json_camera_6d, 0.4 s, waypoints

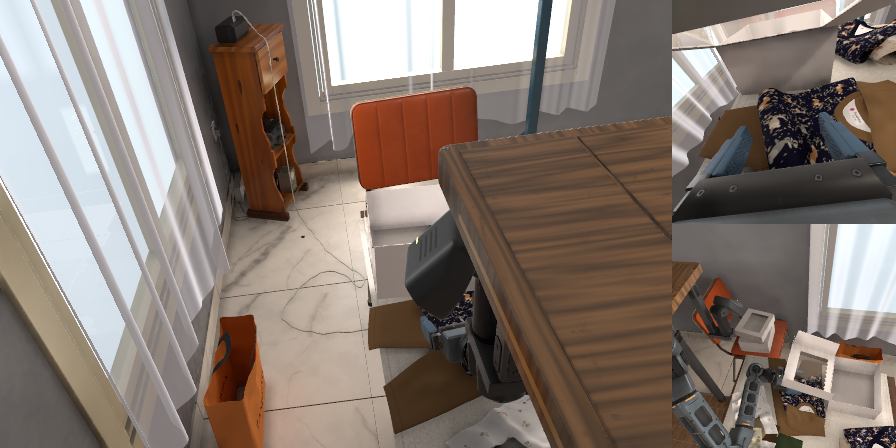R 220 181 1052, -13 -19 97, 98 -19 9, 94. Camera 1600, -10 -80 -59
{"arm": {"position": [0.220, 0.181, 1.052], "rotation": [-0.168, -0.962, -0.213, 0.977, -0.192, 0.093], "gripper": 0.094}}

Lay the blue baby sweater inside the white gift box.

{"arm": {"position": [0.220, 0.191, 1.065], "rotation": [-0.174, -0.963, -0.206, 0.975, -0.198, 0.102], "gripper": 0.054}}
